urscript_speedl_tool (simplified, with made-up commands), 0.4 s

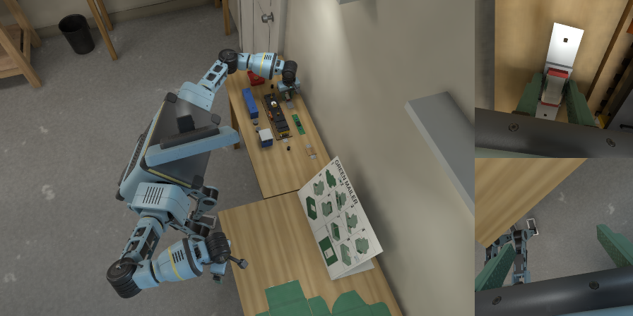R -112 1375 382, 0 100 0, -20 0 -98, 110. L 199 1625 1352, 1 100 0, -96 1 -26, 32. Base. Camera 1645, -4 86 51, 100 4 0

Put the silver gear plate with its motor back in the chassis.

right: speedl(in_tool([0.000, 0.000, 0.000, 0.00, 0.00, 0.00]), a=5)
right: rq_move(0)
left: speedl(in_tool([0.023, 0.031, -0.172, 0.00, 0.00, 0.00]), a=5)
left: rq_move(255)
set_base([0.000, 0.000, 0.000])
